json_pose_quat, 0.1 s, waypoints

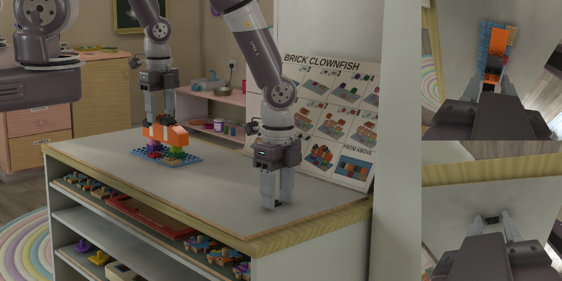R 411 -457 26, 0 0 -100, -100 -10 0, 46. L 445 14 115, 0 0 -100, -100 -3 0, 46. Base. Camera -455 -1345 472, 60 76 -25, 79 -62 -1
{"right": {"position": [0.411, -0.457, 0.026], "rotation": [0.001, 0.741, -0.671, 0.000], "gripper": 0.046}, "left": {"position": [0.445, 0.014, 0.115], "rotation": [0.001, -0.718, 0.696, 0.001], "gripper": 0.046}, "base": [0.000, 0.000, 0.000]}

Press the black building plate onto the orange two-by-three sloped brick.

{"right": {"position": [0.412, -0.457, 0.024], "rotation": [0.001, 0.741, -0.671, 0.001]}, "left": {"rotation": [0.004, -0.722, 0.692, 0.001]}}
